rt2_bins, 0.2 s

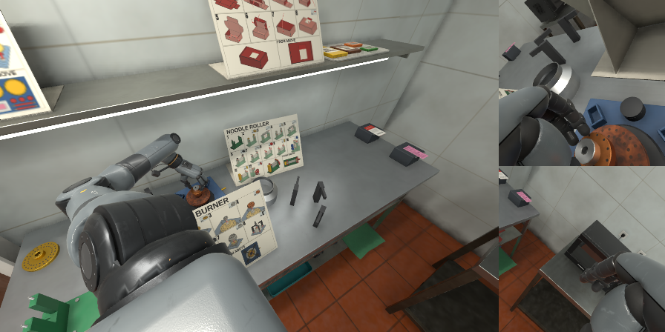R 510 -330 586, 0 0 -100, 100 0 0, 96, tips 17 -13 122, 29 106 123, 6 107 125, -18 107 121. L 228 667 117, 0 1 -100, -79 61 0, 35, tips 16 -22 123, 26 -74 124, 6 -73 124, -13 -40 65. Base. Head 54 43. Camera 97 68 768, 43 60 -68, 81 -58 0

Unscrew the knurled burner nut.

0 128 128 128 128 128 128 0 128 128 128 128 128 128 128 128 128 128 128 128 129 129 128 127 128 47 166 128 128 128 128 128 128 128 129 128 128 128 128 128 128 128 128 128
